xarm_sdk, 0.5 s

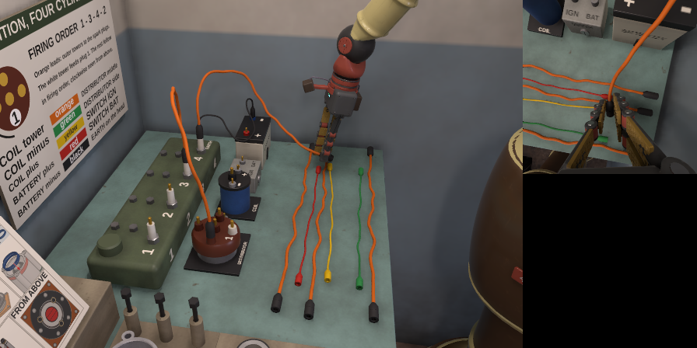R 215 -522 857, 14 -11 -98, -57 -82 1, 15. Base. Camera 969 184 1471, -51 -65 -55, -78 62 0
arm.set_servo_cartesian([214.9, -522.5, 857.4, 179.3, -10.4, -34.7])
arm.set_gripper_position(100)
base.move(0.0, 0.0, 0.0)

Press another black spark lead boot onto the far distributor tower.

arm.set_servo_cartesian([345.0, -506.6, 892.6, 179.9, -28.9, -19.0])
arm.set_gripper_position(62)
base.move(0.0, -0.1, 0.0)
